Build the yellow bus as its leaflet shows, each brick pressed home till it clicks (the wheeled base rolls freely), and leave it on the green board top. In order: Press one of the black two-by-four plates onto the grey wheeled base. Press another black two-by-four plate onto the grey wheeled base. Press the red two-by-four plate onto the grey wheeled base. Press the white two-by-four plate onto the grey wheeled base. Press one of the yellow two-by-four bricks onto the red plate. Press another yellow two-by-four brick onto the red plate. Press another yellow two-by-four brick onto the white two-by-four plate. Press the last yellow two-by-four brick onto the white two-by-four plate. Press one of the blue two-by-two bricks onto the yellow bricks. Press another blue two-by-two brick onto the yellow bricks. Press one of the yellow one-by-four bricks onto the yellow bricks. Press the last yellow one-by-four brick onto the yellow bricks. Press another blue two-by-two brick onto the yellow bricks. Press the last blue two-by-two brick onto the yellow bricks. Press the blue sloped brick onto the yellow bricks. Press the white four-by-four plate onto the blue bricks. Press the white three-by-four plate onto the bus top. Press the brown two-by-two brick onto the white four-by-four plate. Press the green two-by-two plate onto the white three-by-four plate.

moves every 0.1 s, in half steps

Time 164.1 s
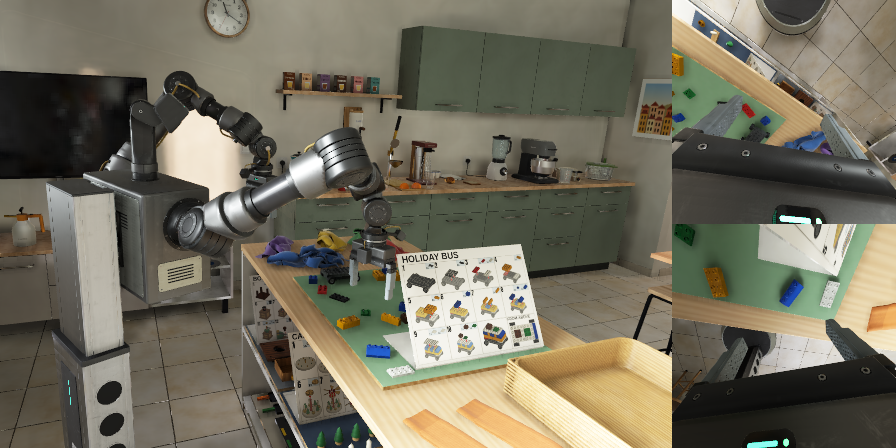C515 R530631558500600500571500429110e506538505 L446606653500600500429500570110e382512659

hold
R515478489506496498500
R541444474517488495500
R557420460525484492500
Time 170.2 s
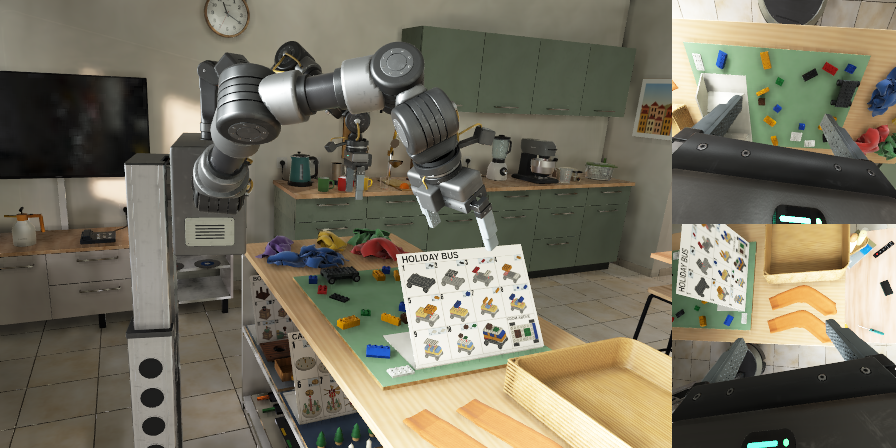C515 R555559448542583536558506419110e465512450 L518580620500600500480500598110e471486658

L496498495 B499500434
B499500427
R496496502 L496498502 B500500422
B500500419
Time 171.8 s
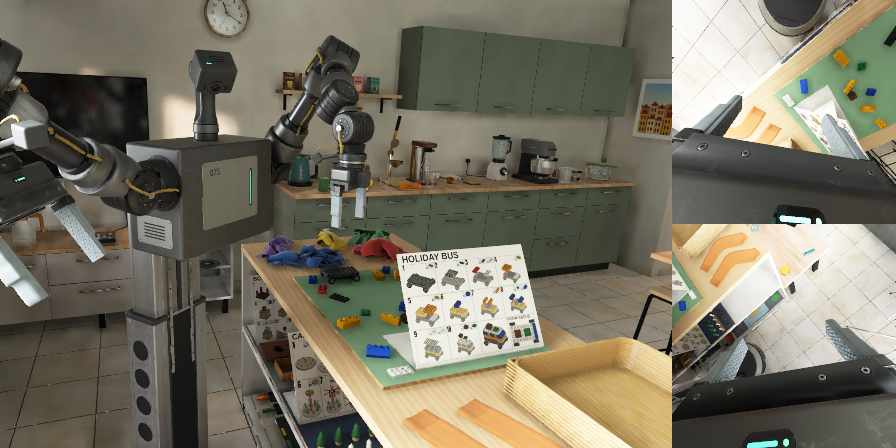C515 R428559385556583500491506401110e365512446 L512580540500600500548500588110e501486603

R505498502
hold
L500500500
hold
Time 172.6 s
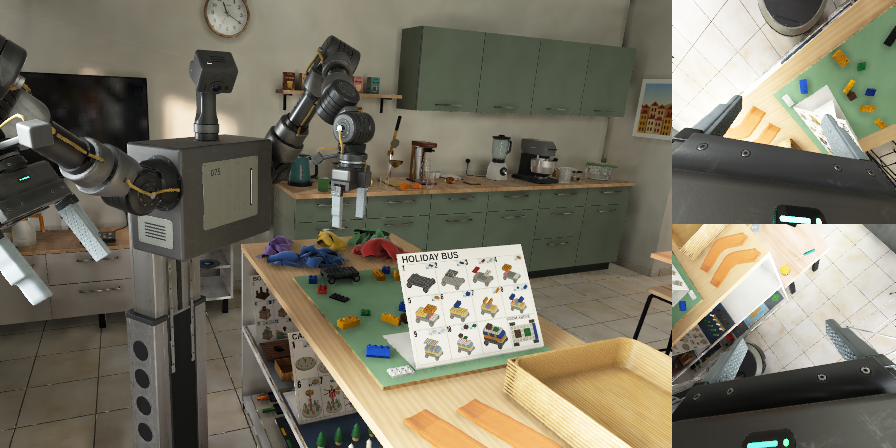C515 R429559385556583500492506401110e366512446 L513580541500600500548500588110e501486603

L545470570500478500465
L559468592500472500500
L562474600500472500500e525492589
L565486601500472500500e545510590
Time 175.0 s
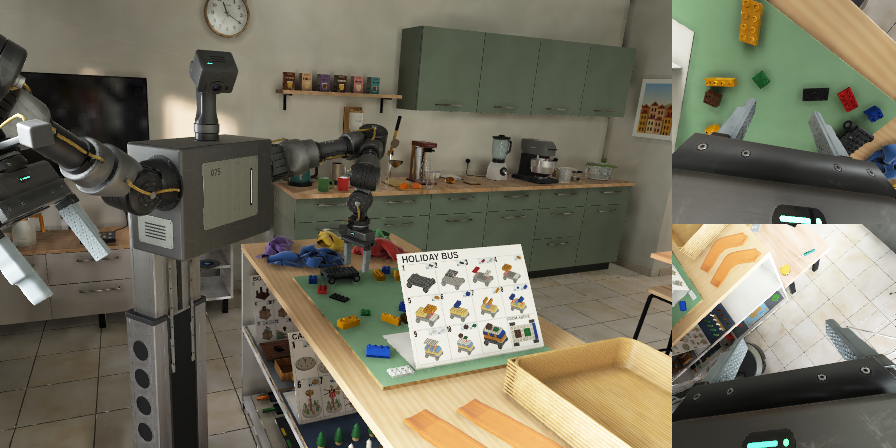C515 R429559385556583500492506401110e366512446 L523644633500600499435500576075e534548687

L457584568500472500500e460586569
L462576560500474500500e456576565
L469564550500480500500e455560552
L477548538500484500500
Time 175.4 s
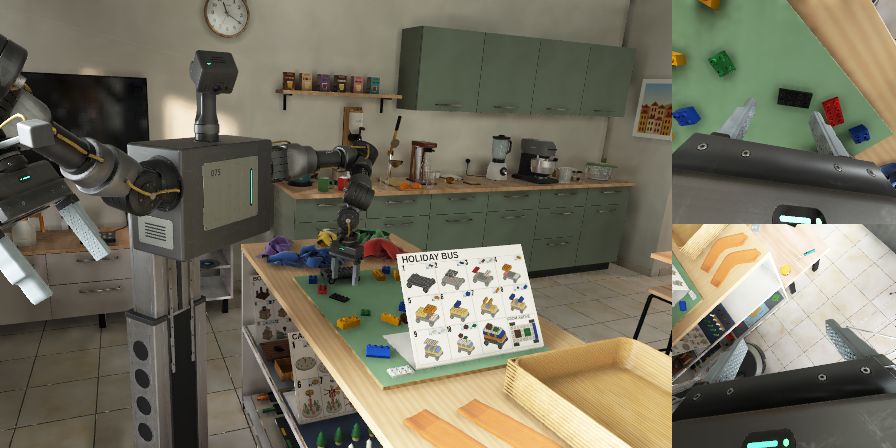C515 R429559385556583500492506401110e366512446 L515660645500600500422500563075e526564699

L483532527500488500500
L490516513
hold
L500500500
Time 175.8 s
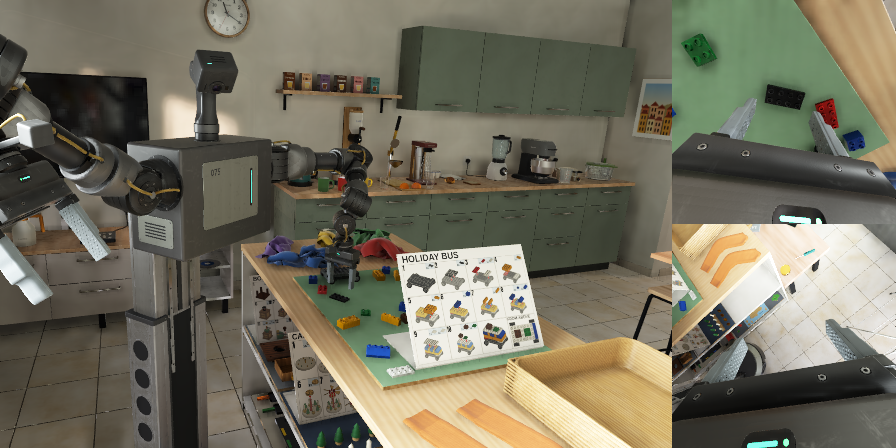C515 R429559385556583500492506401110e366512446 L513664649500600500419500559075e522566703

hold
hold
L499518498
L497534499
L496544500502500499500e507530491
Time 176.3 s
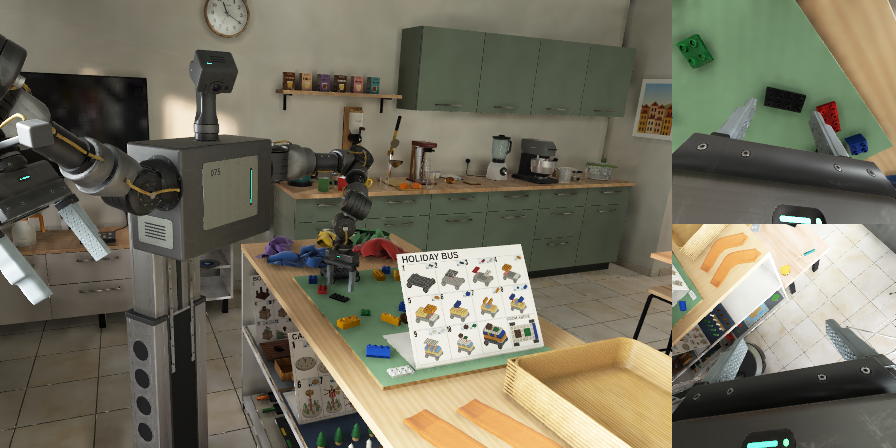C515 R429559385556583500492506401110e366512446 L513667649500600500419500559075e523568702

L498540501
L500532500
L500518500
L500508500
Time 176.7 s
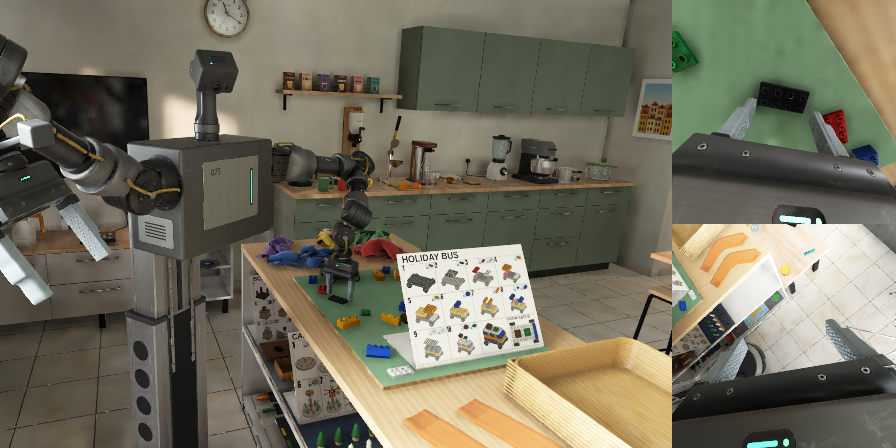C515 R429559385556583500492506401110e365512446 L513674649500600500419500559075e524572700

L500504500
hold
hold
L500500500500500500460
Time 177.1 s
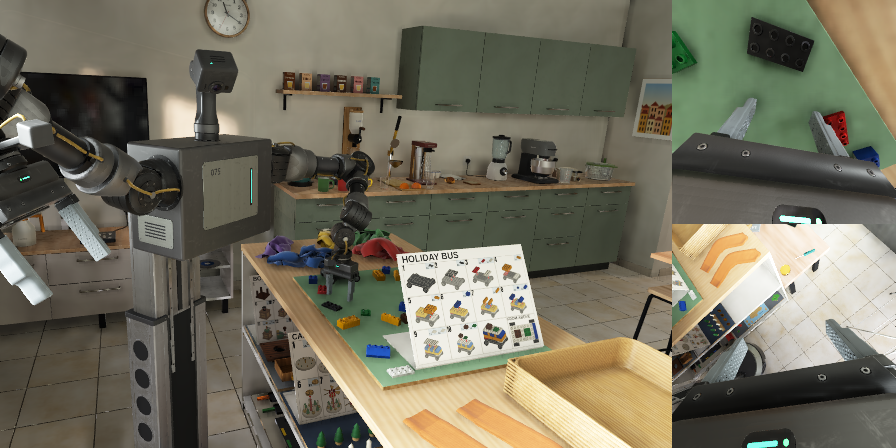C515 R429559385556583500492506401110e365512446 L513675649500600500419500559075e524572700

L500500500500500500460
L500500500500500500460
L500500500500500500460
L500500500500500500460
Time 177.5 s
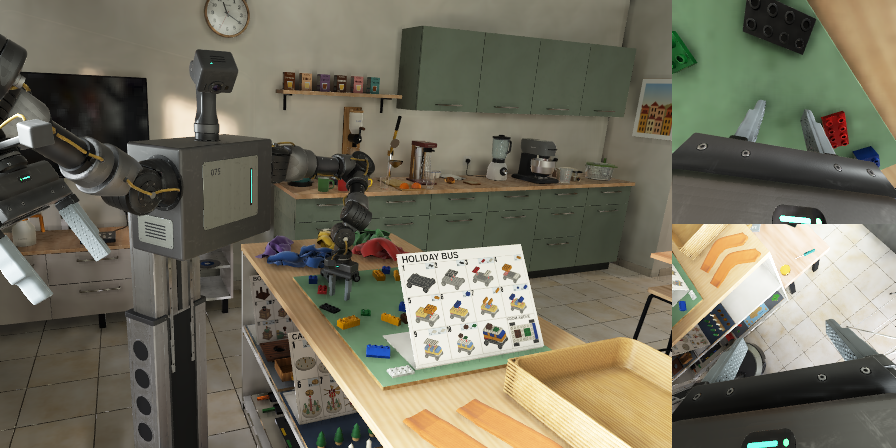C515 R429559385556583500492506401110e365512446 L513675649500600500419500559043e524572700

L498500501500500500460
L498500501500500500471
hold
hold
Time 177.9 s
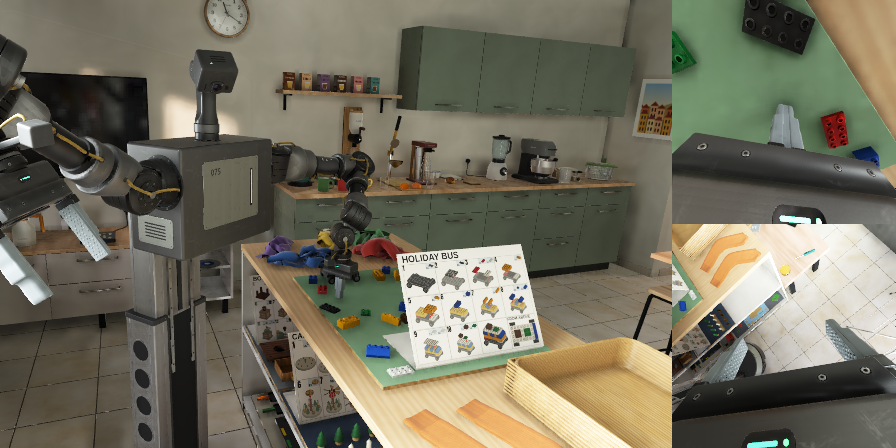C515 R429559385556583500492506401110e365512446 L513675649500600500419500559000e524572700

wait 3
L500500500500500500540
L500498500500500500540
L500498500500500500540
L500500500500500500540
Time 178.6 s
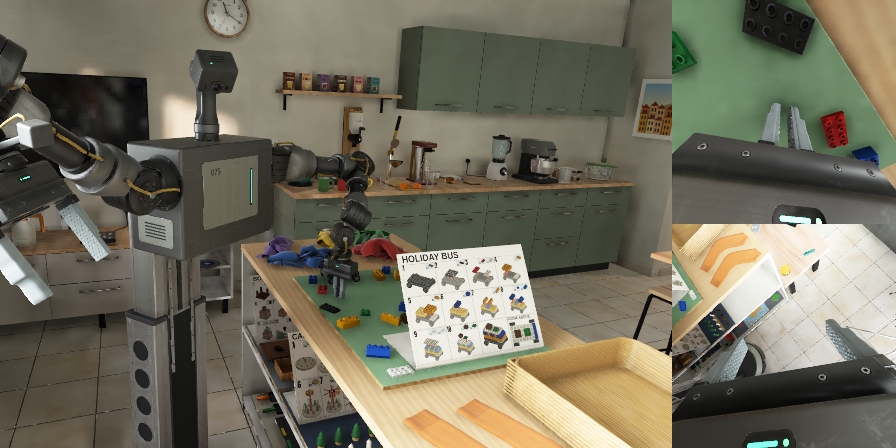C515 R429559385556583500492506401110e365512446 L513674649500600500419500559019e524572700

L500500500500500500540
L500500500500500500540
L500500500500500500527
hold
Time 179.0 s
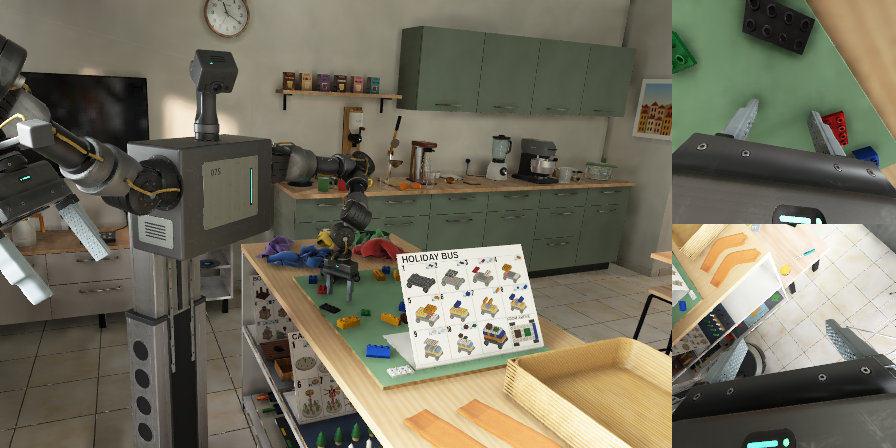C515 R429559385556583500492506401110e365512446 L513674649500600500419500559075e524572700

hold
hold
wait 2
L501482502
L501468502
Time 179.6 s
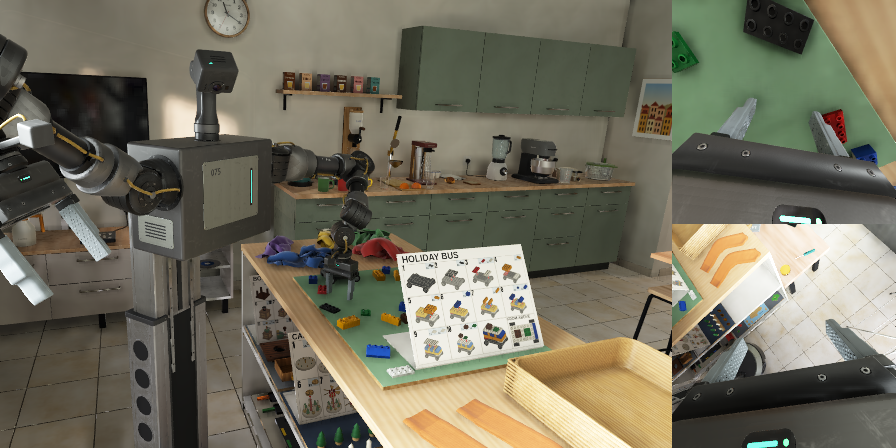C515 R429559385556583500492506401110e365512446 L513673649500600500419500559075e524572701

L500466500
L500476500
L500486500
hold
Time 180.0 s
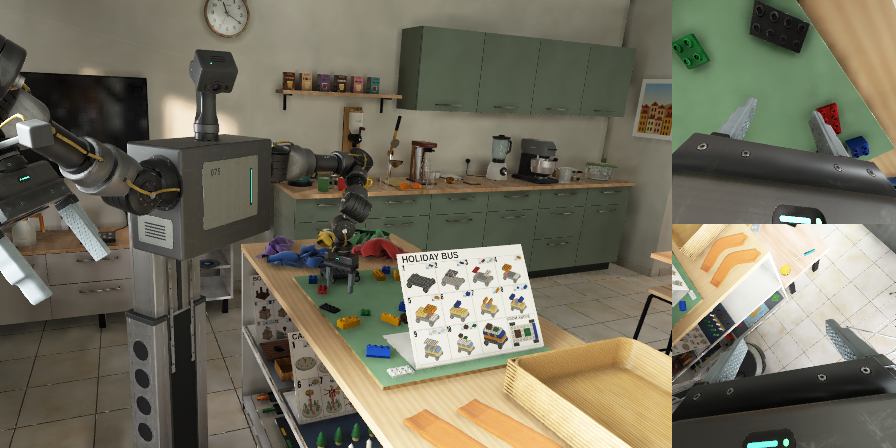C515 R429559385556583500492506401110e365512446 L513668649500600500419500559075e523570702

hold
hold
hold
L484504457500506500500
L471508417500514500500
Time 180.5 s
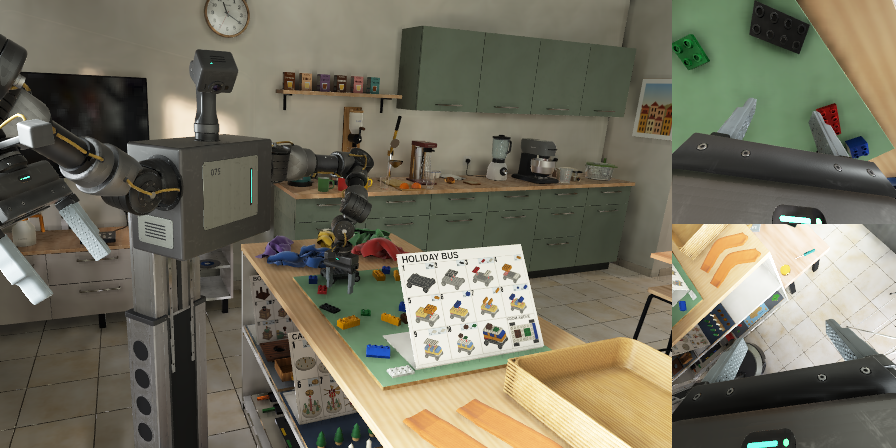C515 R429559386556583500492506401110e366512446 L512668647500600500420500560075e525571699

L466510401498516501500
L473510416500512500500
L477510440500508500500e547524402
L483510460500508500500e534514427
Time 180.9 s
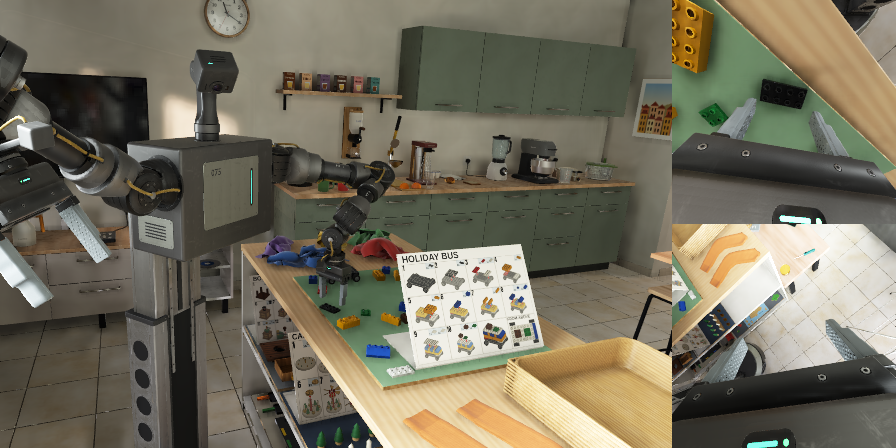C515 R430560385555583500492506401110e365512446 L506670629500600500426500567075e540577674

L490506482
hold
L500502500
hold
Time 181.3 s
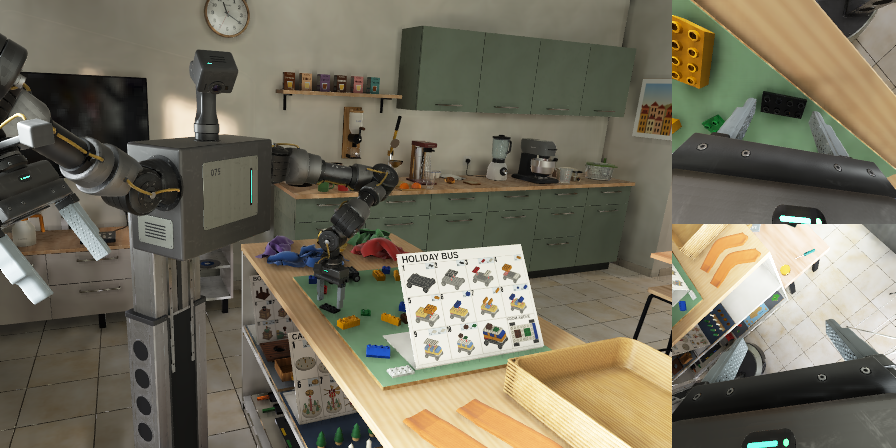C515 R429559385556583500492506401110e366512446 L505671627500600500427500568075e542578669

hold
L500504500500498500500
L500510500500496500500
L500512500
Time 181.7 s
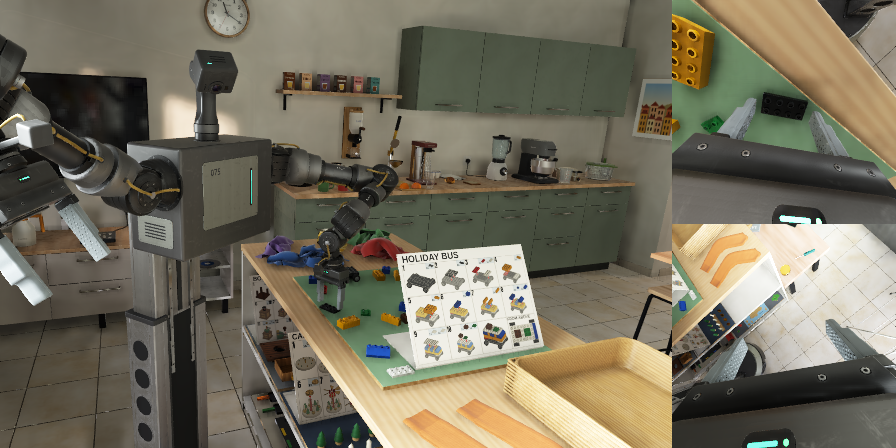C515 R429559385556583500492506401110e366512446 L505672627500600500426500568075e542579669

L500512500
L500510500
L500506500
L500502500
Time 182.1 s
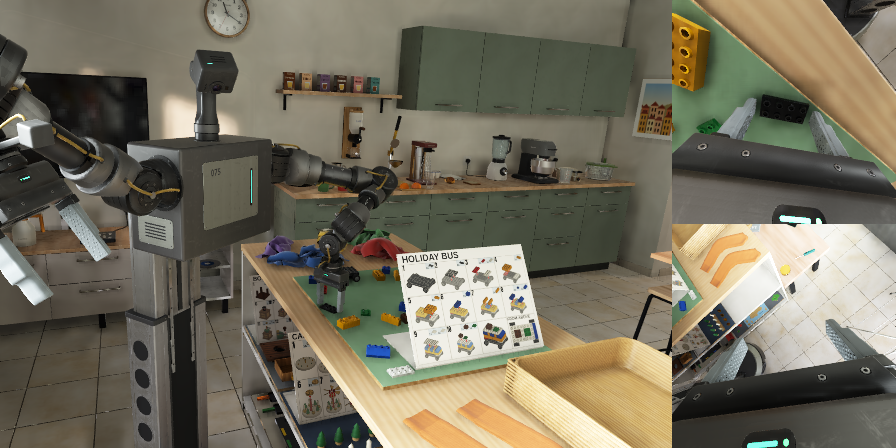C515 R429559385556583500492506401110e366512446 L505674627500600500426500567075e542581669

hold
L500500500500498500460
L500500500500500500460
L500500500500500500460
L500500500500500500460
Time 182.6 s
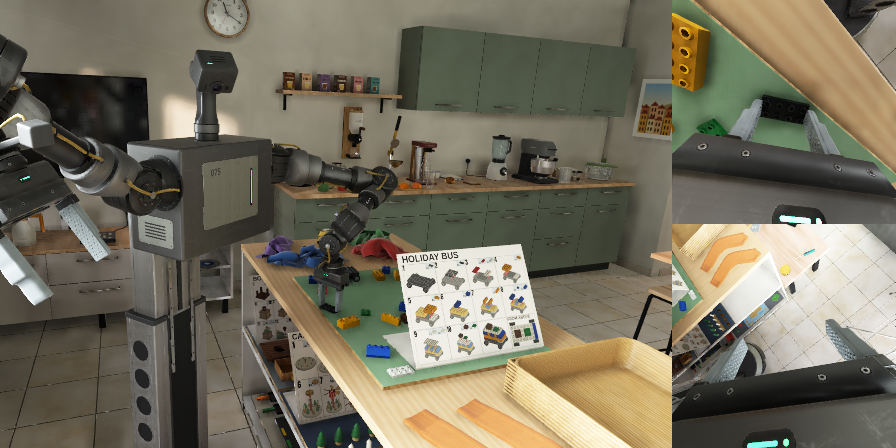C515 R429559385556583500492506401110e366512446 L505675627500600500426500567057e542581669

L500500500500500500490
L500500500500500500490
L500500500500500500490
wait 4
L507478510500494500500
L515458520500490500500
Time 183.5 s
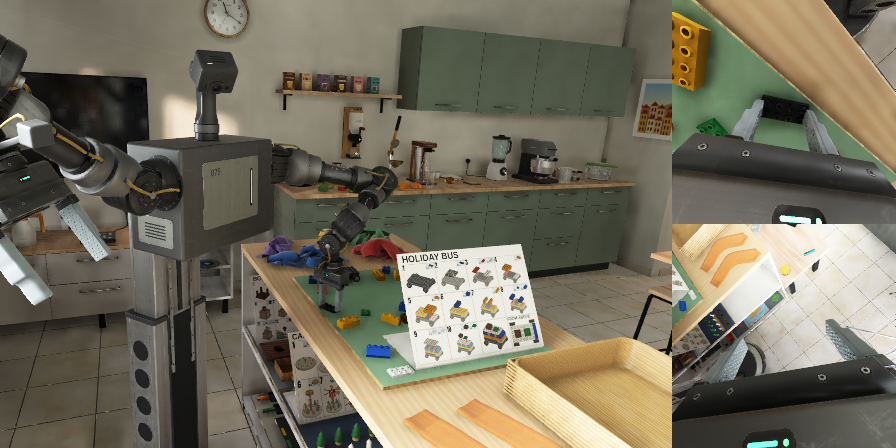C515 R429559385556583500492506401110e366512446 L505673627500600500425500566056e542580670

L527452532497482499500
L536460543500476500500
L546470556500470500500
L556480565500466500500
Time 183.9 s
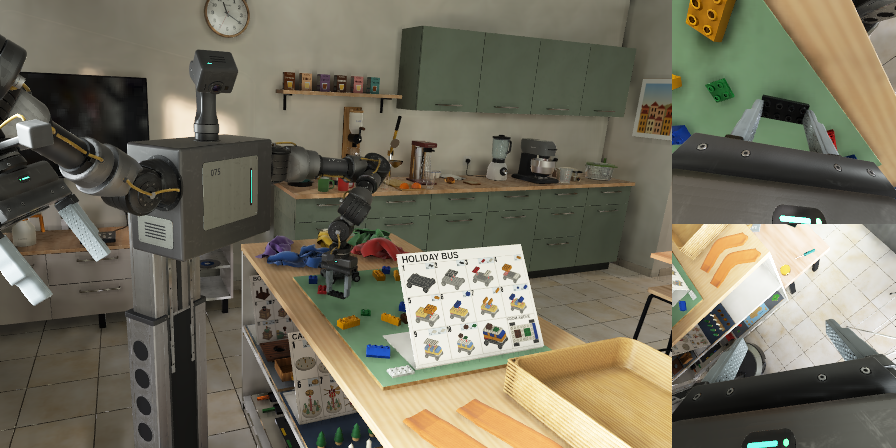C515 R429559385556583500492506401110e366512446 L512665635500600500415500553056e535570686

L561490572500462500500
L560496574500462500500
L550498576502462499500
L537500578502462499500
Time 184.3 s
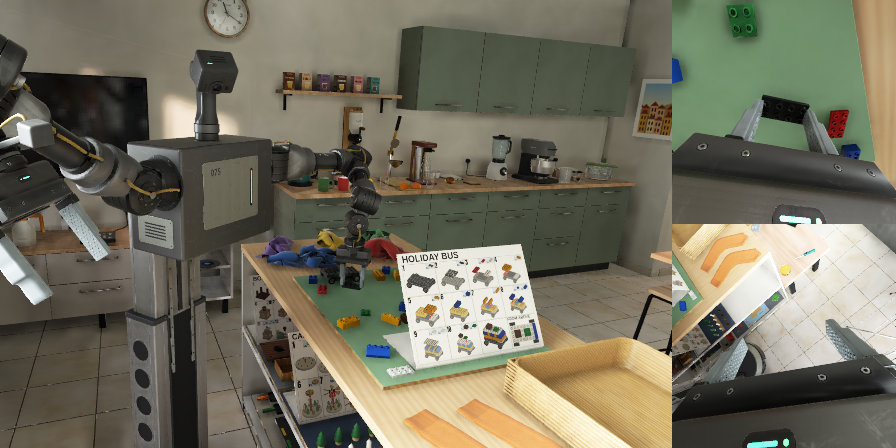C515 R429559385556583500492506401110e366512446 L524663651500600500404500529056e520567705

L519500579500462500500
L504500581500464500500
L484500585500462500500
L472500588501462497500
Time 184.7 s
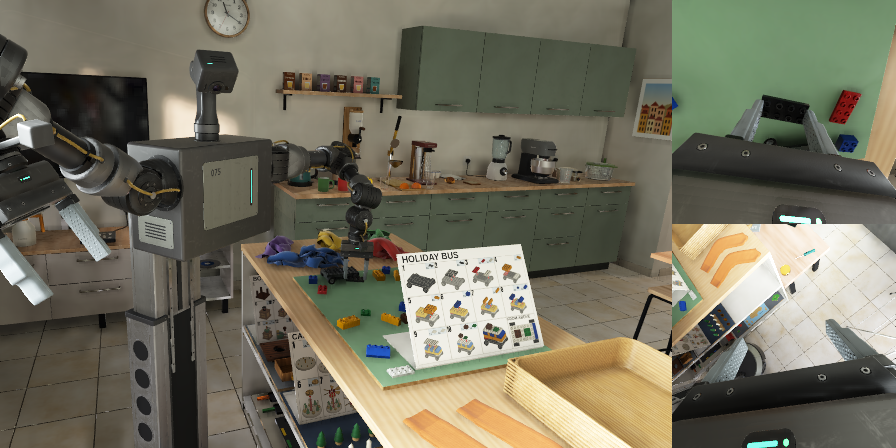C515 R429559385556583500492506401110e366512446 L526663665500600500400500506056e505565717

L467500590501462497500e396500553
L466500588502464499500e398504546
L468500577500468500500
L474500561500472500500
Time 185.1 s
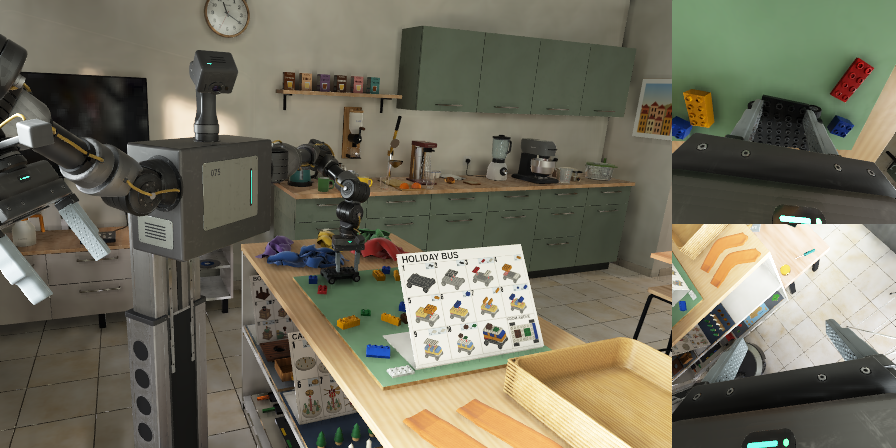C515 R429559385556583500492506401110e366512446 L518663684501600500403501477056e484565726

L481500547500478500500
L488500533501486502500
L493500518
L497500508500498500500
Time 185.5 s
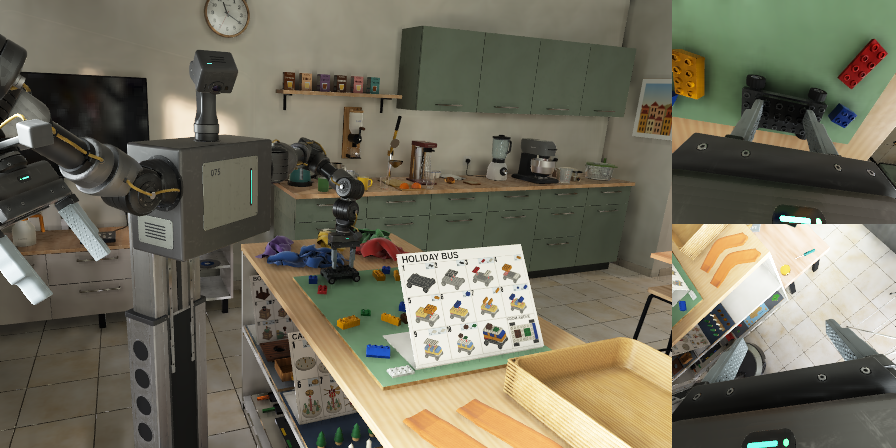C515 R429559385556583500492506401110e366512446 L515663692500600500406500466056e477565728

hold
hold
hold
L499506498
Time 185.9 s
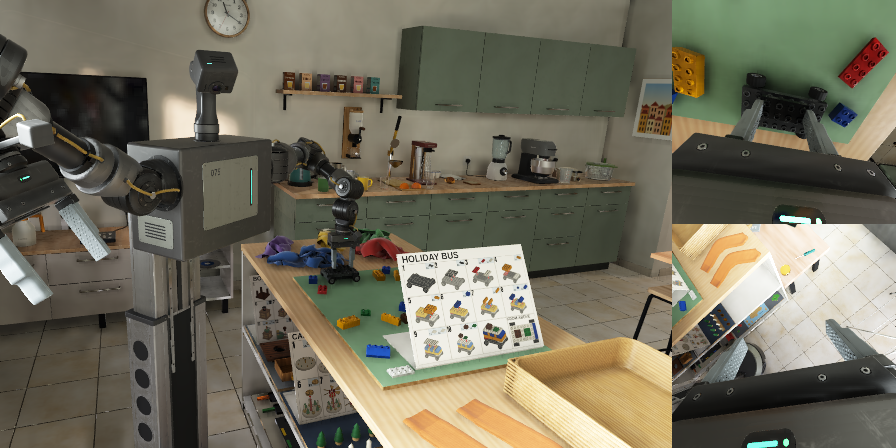C515 R429559385556583500492506401110e366512446 L515663692500600500406500466056e476565728

L499510498500498500500
L498512501
L500510500
L500508500
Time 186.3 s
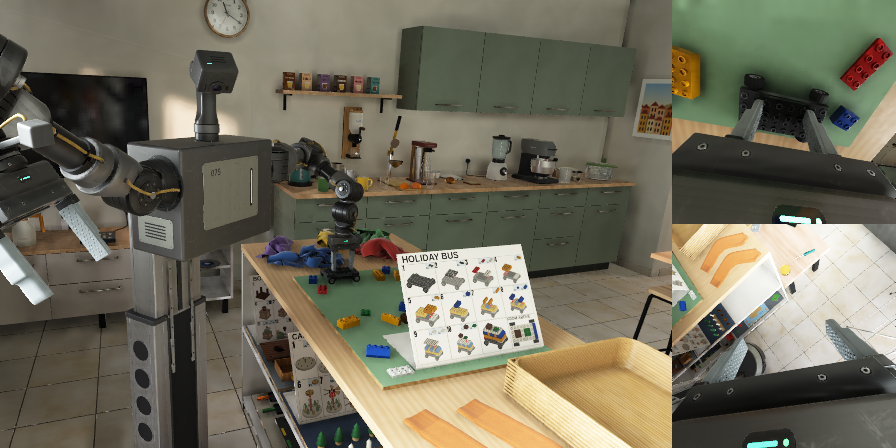C515 R429559385556583500492506401110e366512446 L515666692500600500406500465056e477565728

L499506503
L501508502
L501514502
L501520502
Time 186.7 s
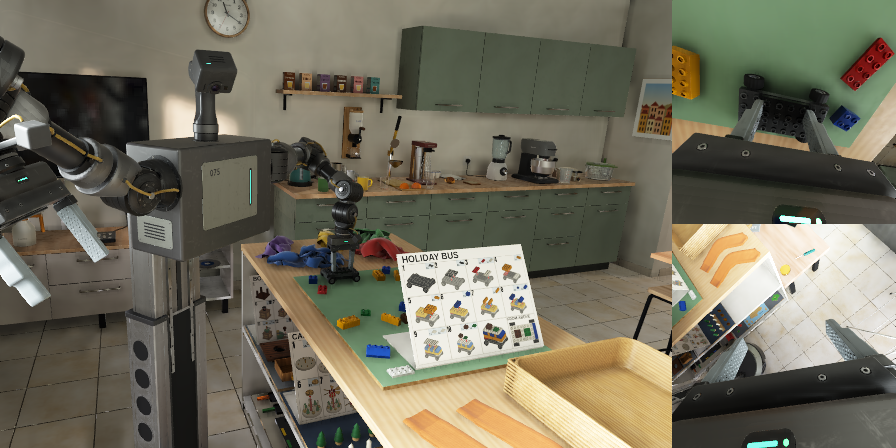C515 R429559385556583500492506401110e366512446 L515666692500600500406500465056e477565728

L501526502e509508496
Le504510498
hold
L503512503
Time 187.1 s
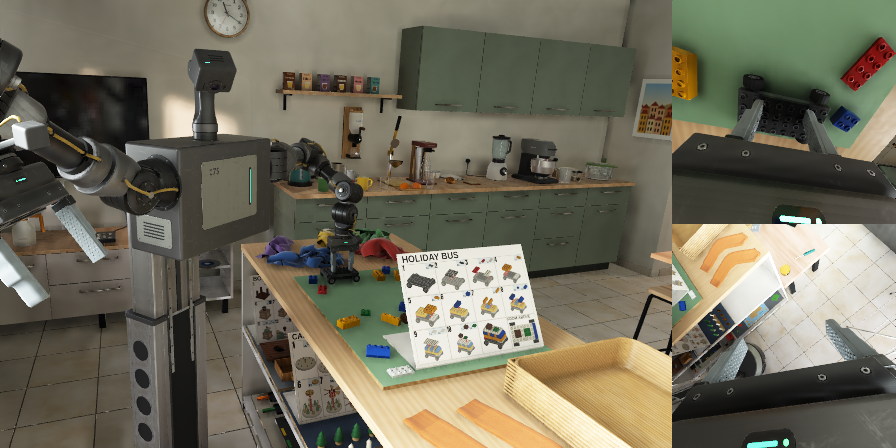C515 R429560385556583500492506401110e365512446 L515667692500600500406500465056e478566728

L501502502
hold
L501500502
hold
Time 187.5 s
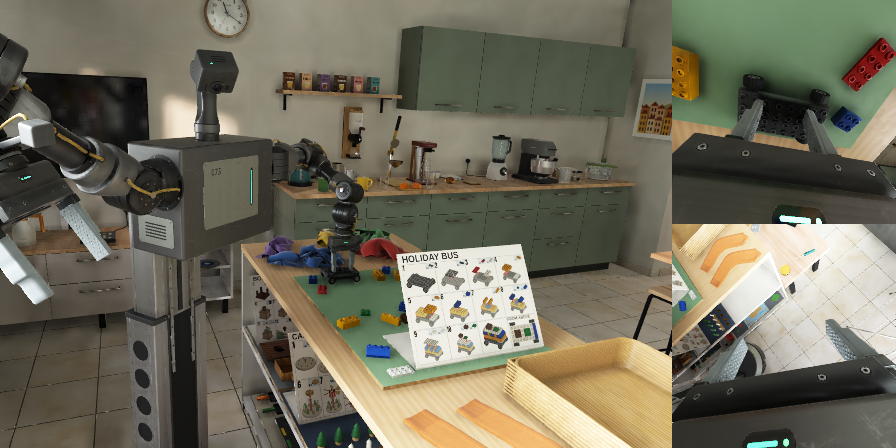C515 R429559385556583500492506401110e365512446 L515667692500600500406500465056e477566728

hold
hold
hold
L501502502500500500510
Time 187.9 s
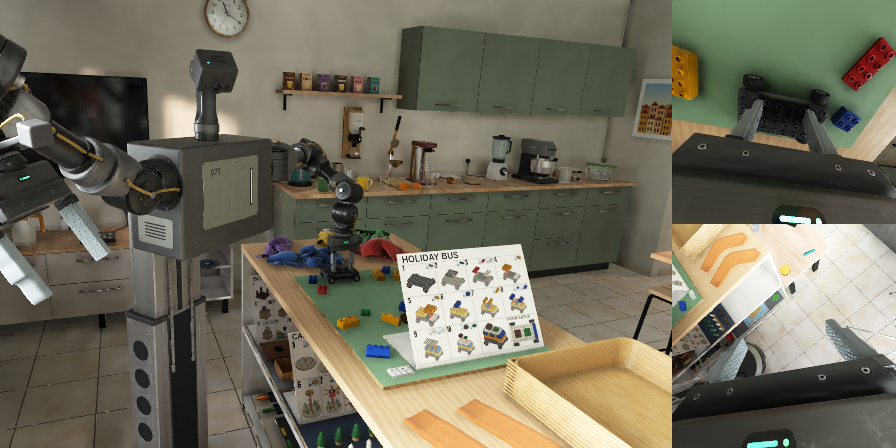C515 R429559385556583500492506401110e365512446 L515667692500600500406500465056e477565728

L500502500500500500508
hold
hold
hold
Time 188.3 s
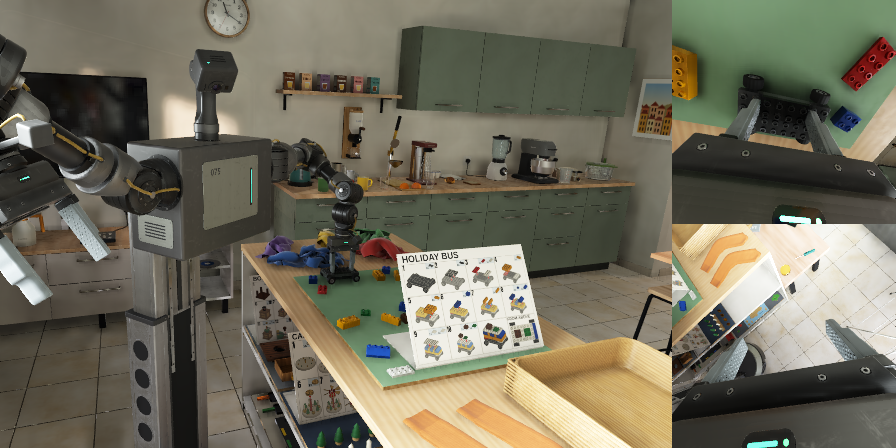C515 R429559385556583500492506401110e365512446 L515667692500600500406500465064e477565728

hold
hold
L500498500
hold
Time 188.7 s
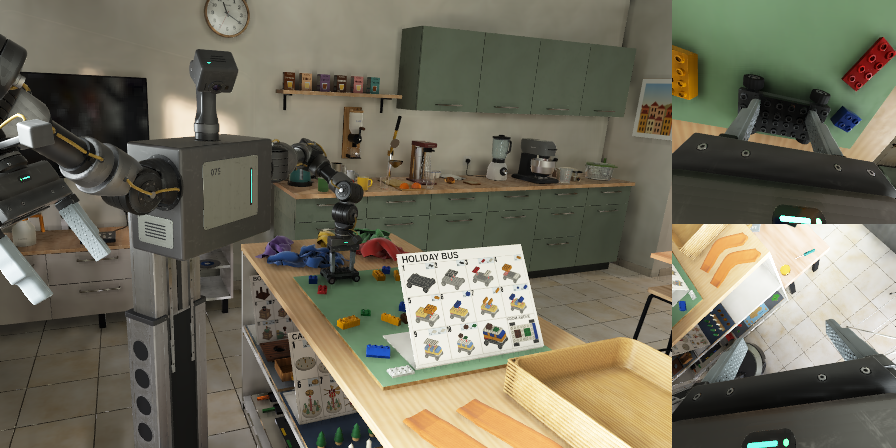C515 R429559385556583500492506401110e365512446 L515667692500600500406500465064e477565728

L500496500
L500486500
L504478500
L515476504
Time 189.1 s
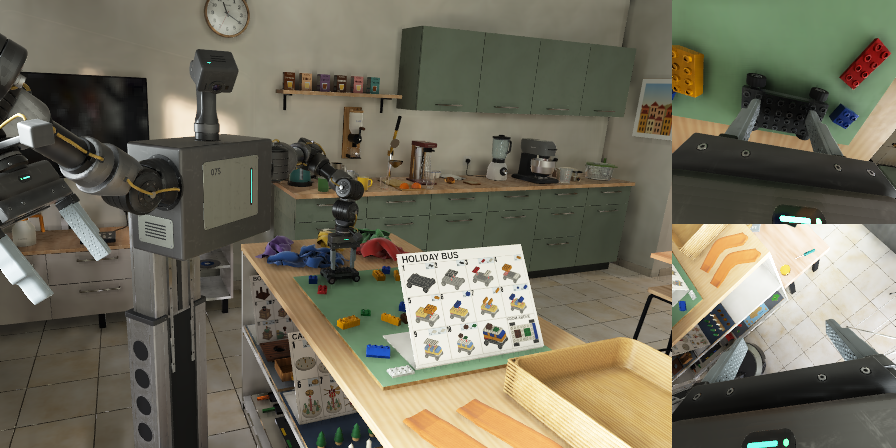C515 R429559385556583500492506401110e365512446 L516664692500600500406500465064e476565728

L531478511500498500511
L546484517500494500500
L563490525500492500500
L581496531500490500500e548504486
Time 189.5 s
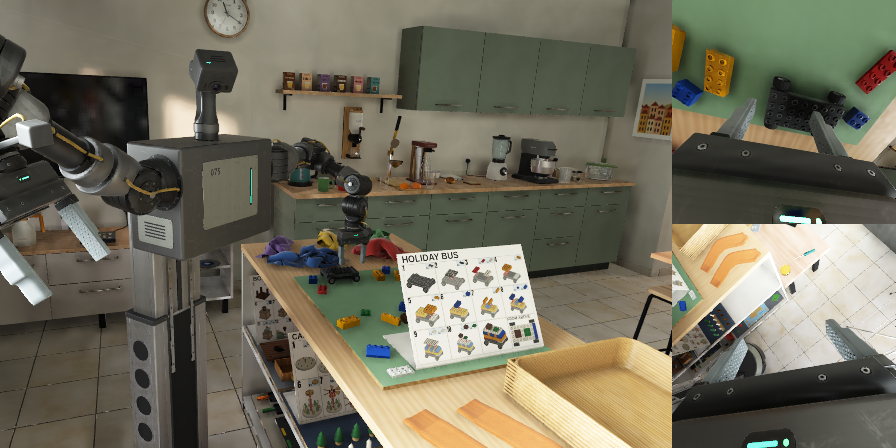C515 R429559385556583500492506401110e365512446 L526660696500600499408500461075e480564727

L591498535500490500500e558506482
L596500537502488499500e564504477
L596500537502488499500e567500474
L596500535502488499500
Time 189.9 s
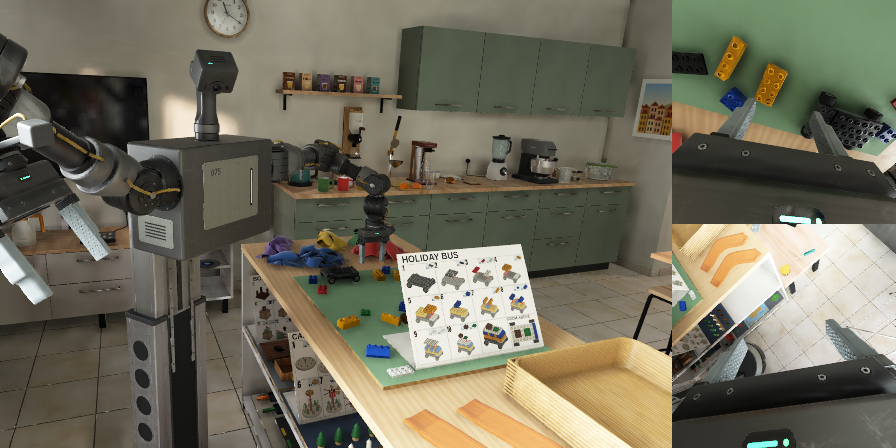C515 R429559385556583500492506401110e366512446 L546661704500600500411500454075e492565723

L596500537500490500500
L596500537500490500500
L596504537502488499500
L594512536502488499500
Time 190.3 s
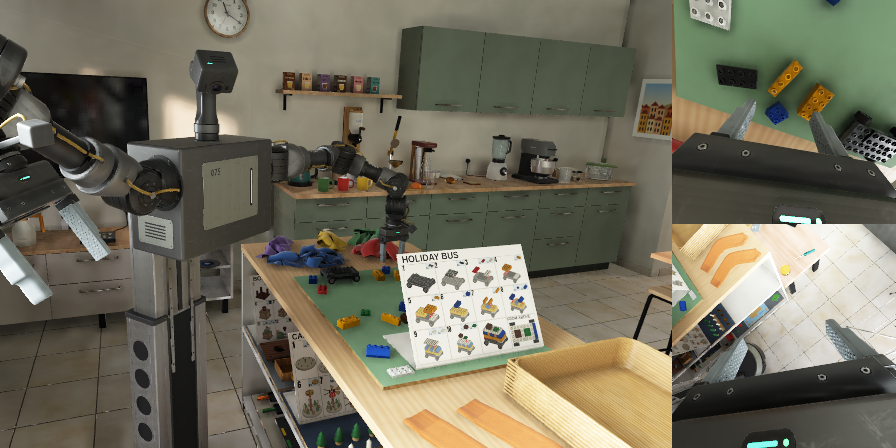C515 R429559385556583500492506401110e366512446 L565661711500600499416499446075e508565714

L588520534502488499500
L575524529502490499500
L560524522502492499500
L545524518
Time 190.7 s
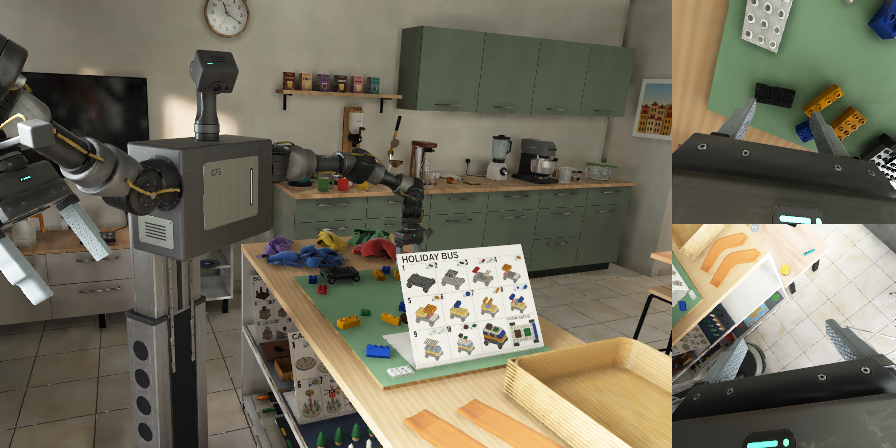C515 R429559385556583500492506401110e366512446 L580665717499600499419499441075e525569700

L527522512502498499500
L514514507
hold
hold
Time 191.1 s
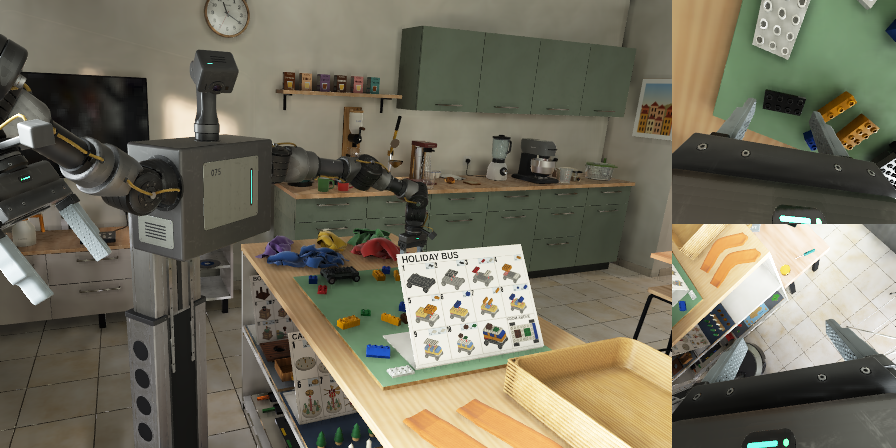C515 R429559385556583500492506401110e366512446 L582668718500600500419500441075e530574693

hold
L498510501
L496522502
L496528502
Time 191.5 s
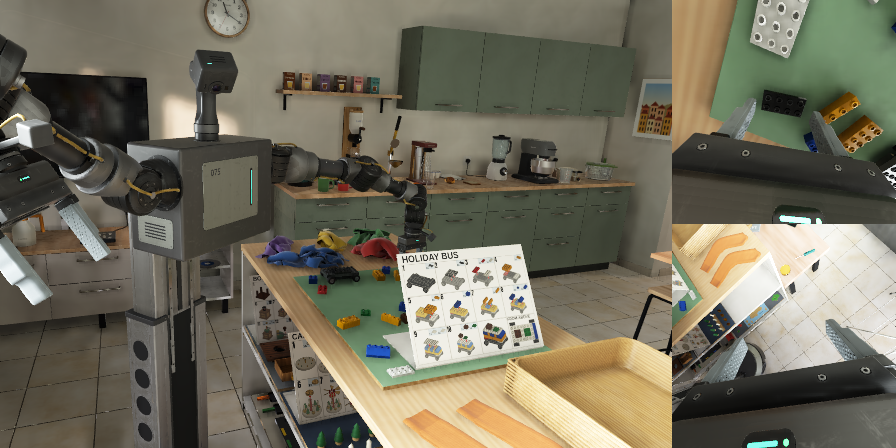C515 R429559385556583500492506401110e366512446 L582671718500600500420500441075e530575693

L499526503
L501520502
L500512500
L500506500
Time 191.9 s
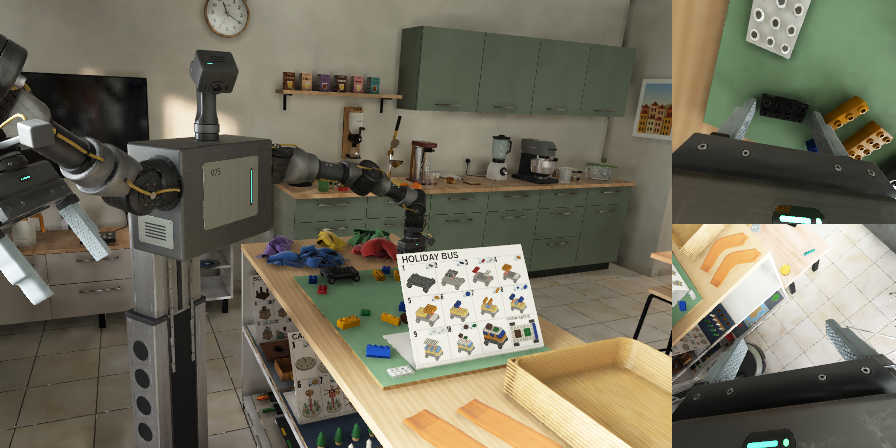C515 R429559385556583500492506401110e366512446 L582674718500600500419500441075e531578691

L500502500
hold
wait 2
L500500500499498498460
L500500500499498498460
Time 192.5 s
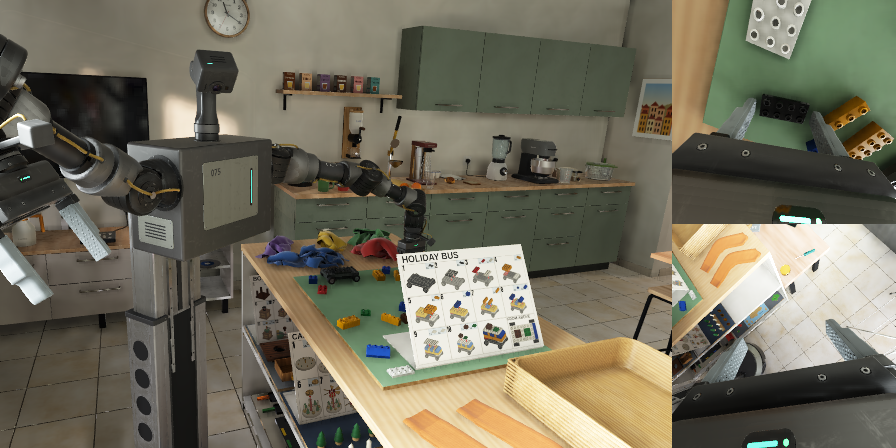C515 R429559385556583500492506401110e366512446 L582675718500600500420500440071e530579691

L500500500500500500460
L500500500500502500460
L500500500500500500490
L500500500500500500490
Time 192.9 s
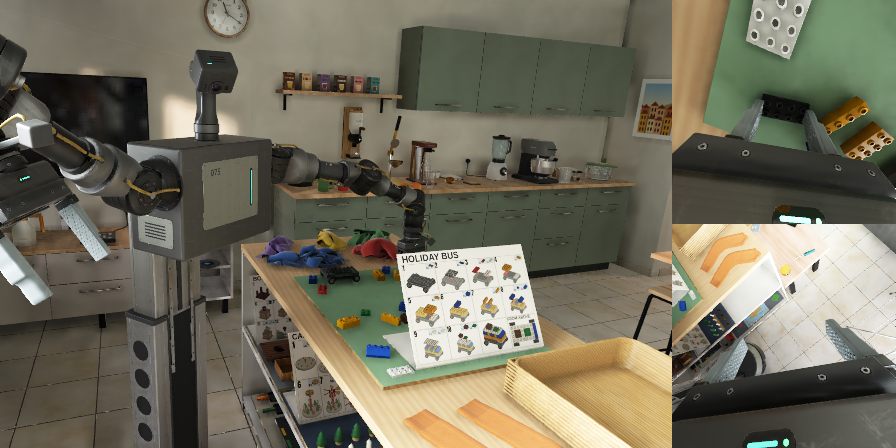C515 R429559385556583500492506401110e366512446 L582674718501600500420500441056e530578692

L500500500500500500490
hold
hold
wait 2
L487478501500502500500
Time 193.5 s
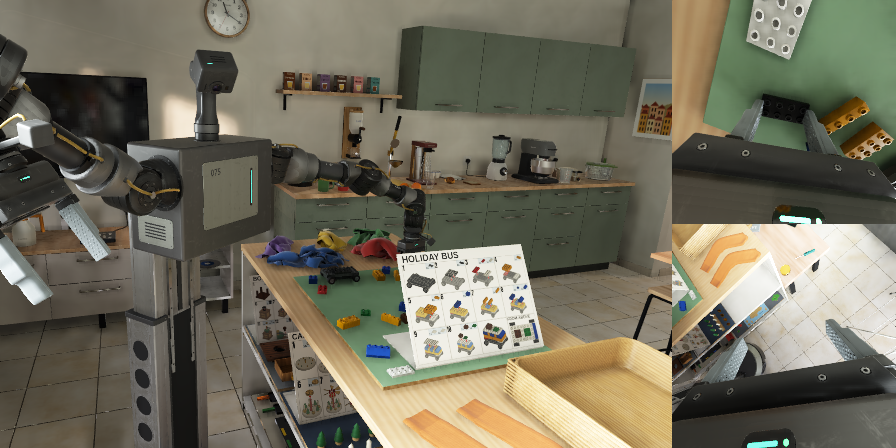C515 R429559385556583500492506401110e366512446 L582674718500600500420500441056e530578692

L472456501
L452446501500504500500
L435454502500506500500
L418468502499508503500
